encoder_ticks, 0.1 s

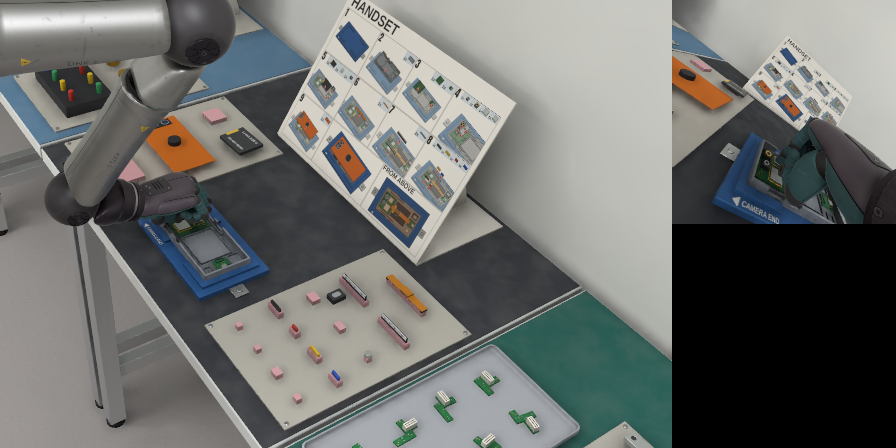R joints 14 94 16 114 -6 -90 -20, 460 52 30, 47 0 -88, 88 -1 47, 0, tips 21 44 80, 17 51 126, 6 44 74, -10 40 66, -22 39 60. Torso joints 865. Base. Camera -64 -952 979, 48 59 -64, 81 -58 7
2212,3115,2229,3344,1977,1029,1816,0,21,44,80,17,51,126,6,44,74,-10,40,66,-22,39,60,865,0,0,2048

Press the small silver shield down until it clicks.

2217,3095,2235,3361,1986,1042,1808,0,21,44,80,17,46,124,6,43,75,-10,40,66,-22,38,60,863,0,0,2048
